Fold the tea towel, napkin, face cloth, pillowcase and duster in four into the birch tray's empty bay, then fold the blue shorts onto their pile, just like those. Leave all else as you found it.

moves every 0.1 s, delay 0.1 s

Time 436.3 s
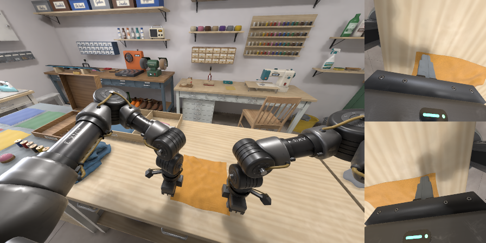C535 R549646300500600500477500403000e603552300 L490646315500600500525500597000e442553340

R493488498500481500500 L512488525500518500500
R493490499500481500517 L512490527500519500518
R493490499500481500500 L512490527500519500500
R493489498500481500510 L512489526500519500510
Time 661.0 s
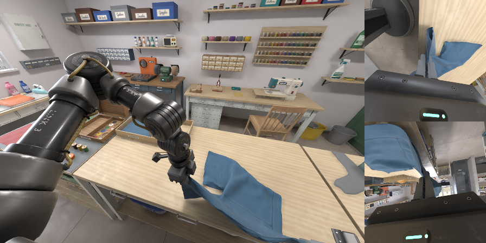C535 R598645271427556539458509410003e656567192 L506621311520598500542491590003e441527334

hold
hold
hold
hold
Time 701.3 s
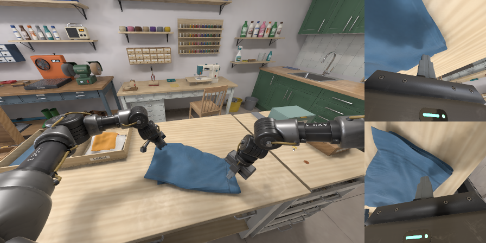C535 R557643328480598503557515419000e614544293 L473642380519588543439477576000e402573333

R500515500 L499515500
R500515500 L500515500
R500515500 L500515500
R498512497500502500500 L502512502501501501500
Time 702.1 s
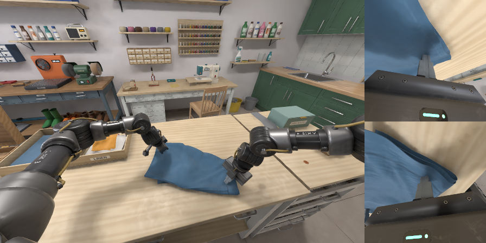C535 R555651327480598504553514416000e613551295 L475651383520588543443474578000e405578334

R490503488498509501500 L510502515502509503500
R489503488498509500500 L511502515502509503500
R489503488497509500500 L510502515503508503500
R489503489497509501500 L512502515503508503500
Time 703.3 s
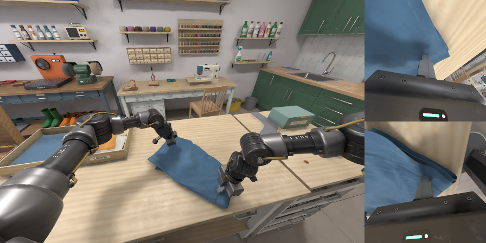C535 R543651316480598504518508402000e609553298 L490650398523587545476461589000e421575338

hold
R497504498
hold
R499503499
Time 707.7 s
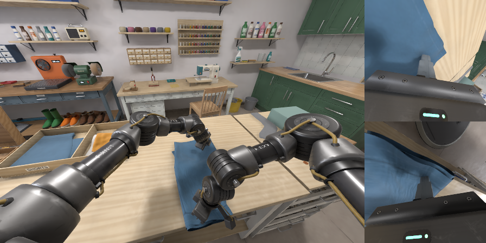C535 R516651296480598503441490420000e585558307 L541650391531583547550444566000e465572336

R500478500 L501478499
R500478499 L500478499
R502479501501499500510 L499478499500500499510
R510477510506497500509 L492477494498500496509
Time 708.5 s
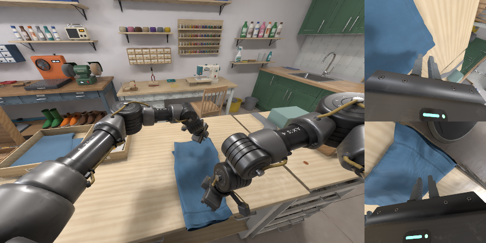C535 R526632304479596519448505415022e595541302 L534631386541580544543441568023e447563340

R527474524515494500508e531482483 L481474485496500489507e456492501
R527473525515494499500e533485482 L481474484496500489500
R526475525515494499507e532490481 L481476483497500489508
R522483530515493498500 L481484478499499492500
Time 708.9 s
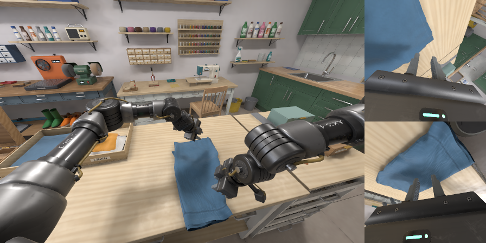C535 R535622313478591534454521414037e604536296 L527622381551576540535439571036e434561340

R518493533516492496508 L480493473500497495507
R516500535516492495500 L481500469501496497500
R516501536517492495507 L481502469501495497507
R516501536517491496500 L481501468502495498500e482500497
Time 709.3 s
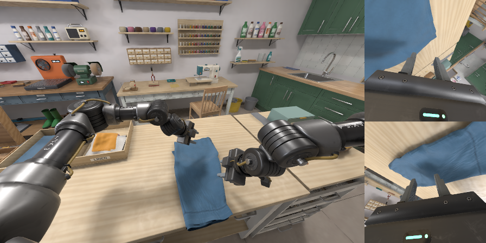C535 R542619326478583550465542416052e614538291 L520619370555572543527436572051e421562339

R515500536517491496508 L481500468502496498508e483498497
R516500536517491496500 L481500468502496498500e486497495
R515500533516492496500 L482501470501496497500
R510500522511495497500 L488501481
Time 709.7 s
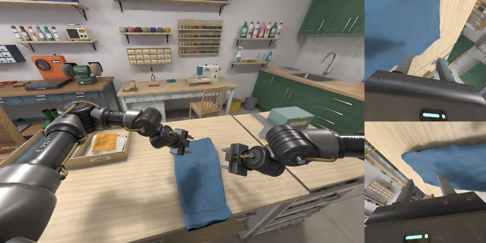C535 R550619342475570567480564425060e626552285 L511619356555568549519433572060e412562337

hold
hold
hold
L500500500
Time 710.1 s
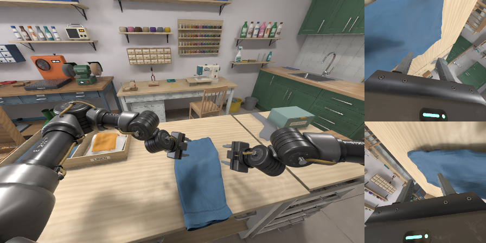C535 R551619344475568569482567428060e628554284 L510619354555568549518433572060e412562337

hold
hold
R501500500
L501500500
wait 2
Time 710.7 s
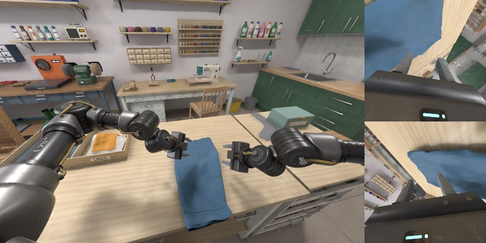C535 R551619344475568569482567428060e628554284 L510619354555568549518433572060e412562337

hold
hold
B500500502
B500500509
B500500520
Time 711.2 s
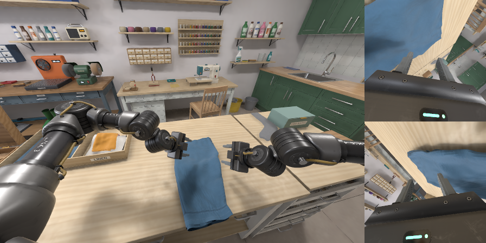C535 R551619344475568569482567428060e628554284 L510619354555568549518433572060e412562337

R499500500 L498500500500499500500 B500500531
B500500541
R497500500 B500500550
R498500500 L499500500 B500500558
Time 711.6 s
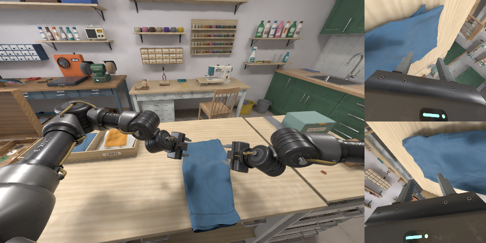C535 R551619344475568569482567428060e629555281 L509619354554568550518433572060e414562339

L499500500 B500500565
B500500571
B500500576
R499499500 B500500580
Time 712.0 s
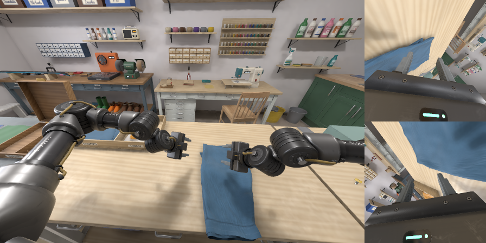C535 R551619344475568569482567428060e630555280 L509620354554568549518433572060e415562339

R499499500 B500500583
B500500583
L499499499 B500500584
B500500581
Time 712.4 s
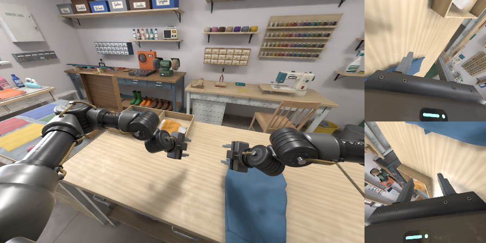C535 R550619344475568569482567428060e630554280 L509620354554568549518433572060e416562339

R500500499 B500500578
L501500500 B500500574
B500500567
B500500561
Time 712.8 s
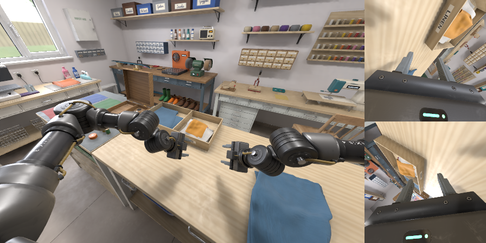C535 R550619344475568569482567428060e630554281 L509619354554568549518433572060e415562339

B500500553
B500500544
R501500499 B500500534
R502500499 L502500499 B500500524
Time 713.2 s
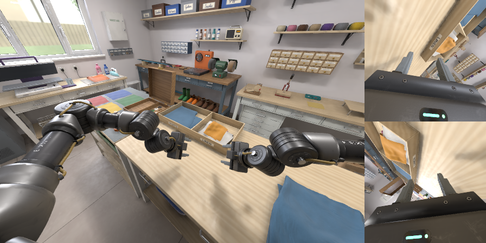C535 R551619344475568569482567428060e628554284 L509620354554568549518433572060e412562337

B500500513
R502500499 B498500504
B491500500
R501499499 L501499499 B480500499
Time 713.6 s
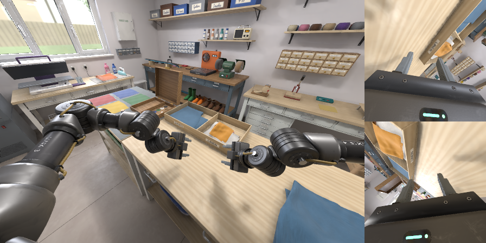C535 R551620344475568569482567428060e628555283 L510620354554568549518433572060e412562336

B468500500
L499497496 B457500500
B449500500
B442500500
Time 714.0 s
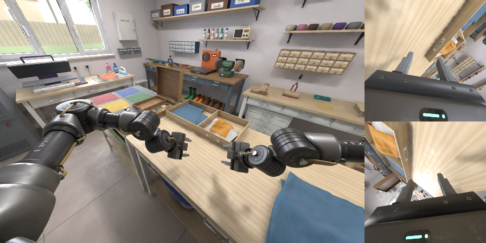C535 R551619344475568569482567428060e628555284 L510620354554568549518433572060e412562337

B437500500
B432500501
B430500501
B430500501
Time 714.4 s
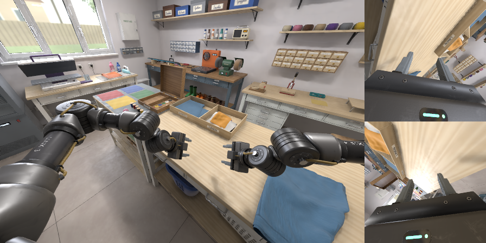C535 R551619344475568569482567428060e628555284 L510620354554568549518433572060e412562337

B434500500
B439500500
B444500500
B453500500
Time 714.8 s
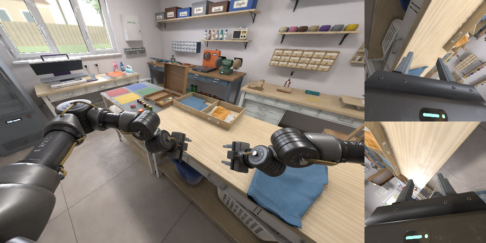C535 R551619344475568569482567428060e629555287 L510619354554568550518433572060e413562340

B462500500
B473500500
B484500500
B494500498
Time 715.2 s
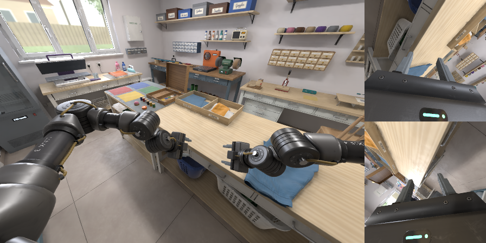C535 R551619344475567570482567428060e629555286 L510619355554568550518433572060e413562339

B499500489
B501500475
B500500459
R503499498 L503499498 B500500446
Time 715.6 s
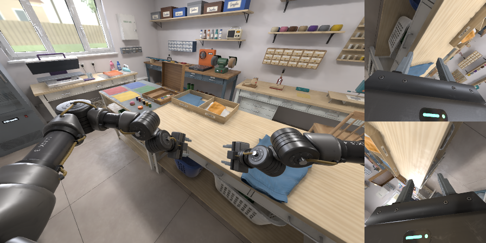C535 R551619344475568569482567428060e629554283 L510620354554568549518433572060e413562337

B500500436
R502500499 B500500428
L501500500500501500500 B500500425
B500500424
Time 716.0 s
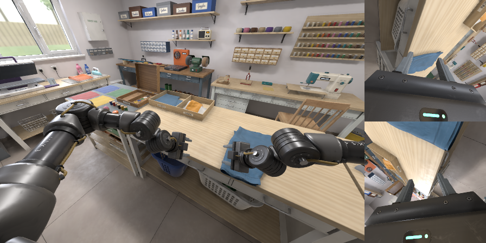C535 R551619344475568569482567428060e626555287 L510620354554568549518433572060e409562335

L500499499 B500500428
B500500433
B500500443
B500500454
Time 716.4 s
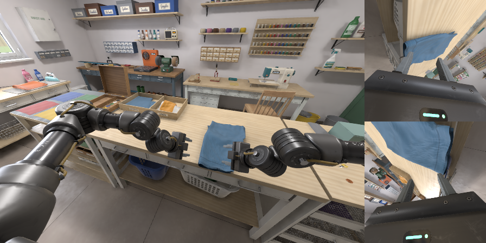C535 R551619344475568569482567428060e628555284 L510619354555568549518433572060e412562337

L498500500 B500500467
R498500500e498494501 B500500483
Re498496502 L497500500
R497499501 L497500501500499500500
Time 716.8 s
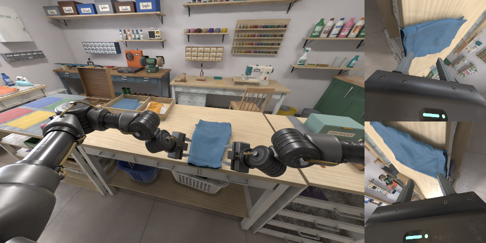C535 R551620344475568569482567428060e628554284 L510620354555568549518433572060e412562337

hold
hold
hold
hold
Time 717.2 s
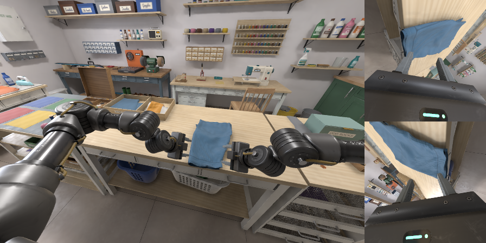C535 R551620344475568569482567428060e628554284 L510620354554568550518433572060e412562337

hold
hold
hold
hold
